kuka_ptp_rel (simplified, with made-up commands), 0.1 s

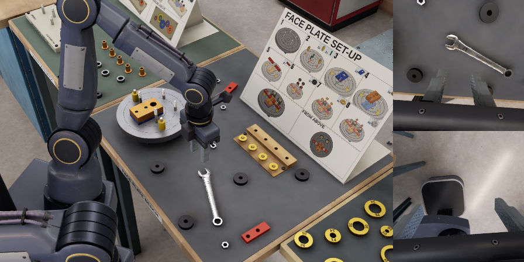R joints -5 8 16 86 -21 94 21, 399 -199 310, 0 0 -100, 0 -100 0, 110. L joints 14 3 0 115 -23 60 54, 344 331 129, 0 0 -100, 83 -56 0, 38. Torso joints 507. Base. Camera 650 -456 1046, -26 66 -70, 93 36 -1

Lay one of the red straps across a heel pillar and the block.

L: PTP_REL {A1 -1.60, A2 3.93, A3 0.82, A4 -3.04, A5 -0.52, A6 0.29, A7 2.58}
